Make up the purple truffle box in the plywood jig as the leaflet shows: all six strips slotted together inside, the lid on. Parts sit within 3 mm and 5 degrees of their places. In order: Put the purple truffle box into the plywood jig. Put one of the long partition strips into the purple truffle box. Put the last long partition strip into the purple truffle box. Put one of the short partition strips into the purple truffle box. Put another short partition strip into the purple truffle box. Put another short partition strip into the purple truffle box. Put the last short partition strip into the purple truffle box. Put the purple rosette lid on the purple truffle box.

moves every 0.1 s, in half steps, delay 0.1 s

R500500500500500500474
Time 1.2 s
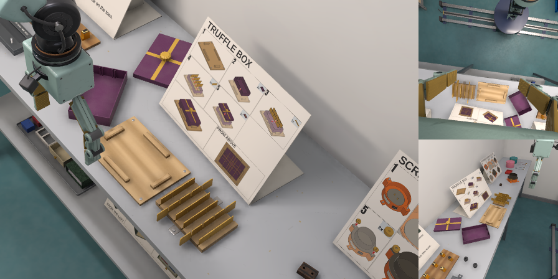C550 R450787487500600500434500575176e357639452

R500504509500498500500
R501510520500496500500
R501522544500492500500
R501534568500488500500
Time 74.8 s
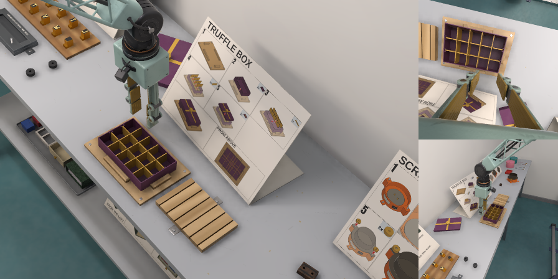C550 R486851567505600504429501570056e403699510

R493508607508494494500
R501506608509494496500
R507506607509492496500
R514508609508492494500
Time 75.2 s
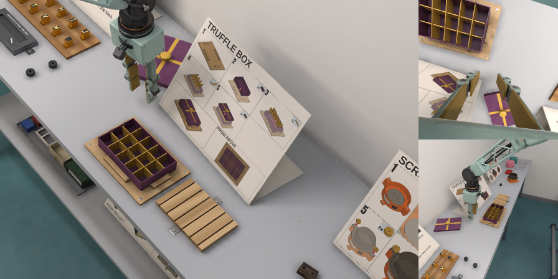C550 R485852590507599507425500566056e401708521

R522508607508494494500
R528508606508494494500
R536508603508492494500
R540508598510492493500
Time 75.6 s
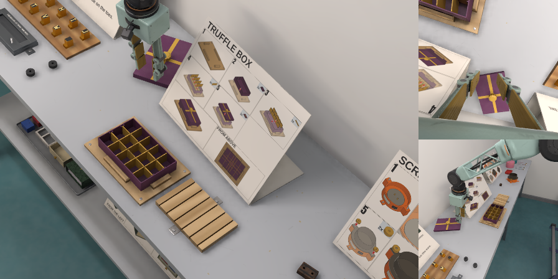C550 R489853613509599510422500563056e403725531

R541508587510494493500
R538506571508496494500
R529506552507496497500
R520504533507498497500
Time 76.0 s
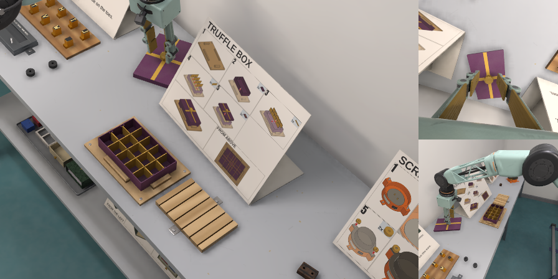C550 R497854630511598514420500559056e406746538

R512502516
hold
hold
hold
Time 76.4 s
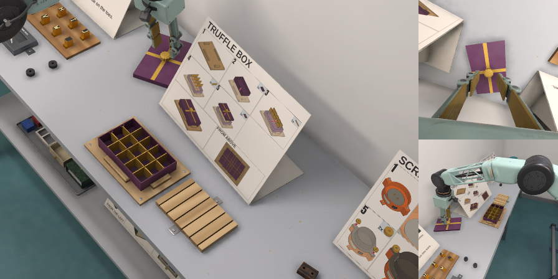C550 R499855633511598516419500559056e406748539

hold
hold
R500508500
R500516500
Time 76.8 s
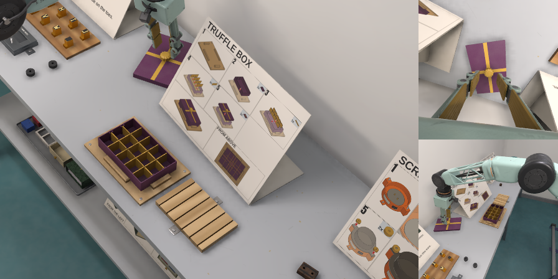C550 R499854633512598517419500559056e406747538

R500528500
R500534500
R500530500
R500520500
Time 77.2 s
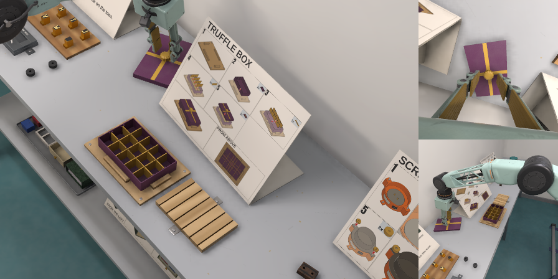C550 R499860633512598516419500559056e406750539

R499508498
hold
hold
R501500502500500500460
